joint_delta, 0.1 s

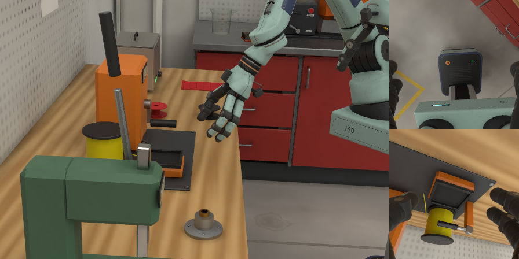R joints -3 25 -3 114 -87 38 -13, 652 -334 143, 46 -27 -85, 44 90 -4, 100, tips 0 -62 177, 15 60 178, -15 60 178. L joints -37 20 -5 92 -44 95 98, 491 46 352, 0 0 -100, 0 -100 0, 152, tips 0 92 177, 15 -91 178, -15 -91 178. Torso joints 533. Camera 1707 712 699, -64 -67 -36, -73 68 4

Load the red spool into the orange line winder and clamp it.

R488574477432425493606501t500500500i500500500m500500500 L500501500499500501499500
